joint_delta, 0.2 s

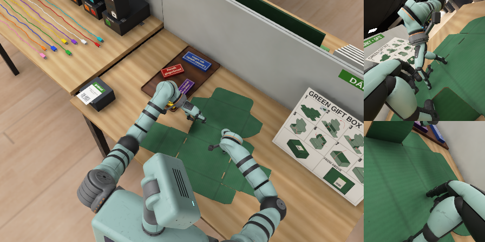R joints 67 28 -53 86 61 -81 62, 591 -13 11, -1 -1 -100, 91 42 -1, 60, tips 11 -9 102, 14 91 103, 5 37 62. L joints 57 23 -1 67 116 -114 -29, 594 123 75, 2 -34 -94, -3 94 -34, 24, tips 12 -17 89, 13 -70 91, 5 -37 62. Torso joints 187. Base. Camera -116 -202 1356, 45 26 -85, 48 -88 -1

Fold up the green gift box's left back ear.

R493498497503485509505497t508503501i500503498m500500500 L497456495483446539468507t502508501i499500500m500500500 B500500500
